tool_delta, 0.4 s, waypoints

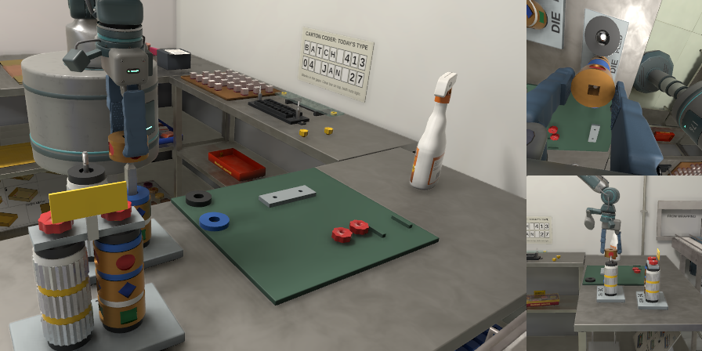R -209 271 739, -5 99 9, -52 -10 85, 60. Camera 477, 3 41 91, 100 -7 0

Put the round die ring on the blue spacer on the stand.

R500496548500500499484
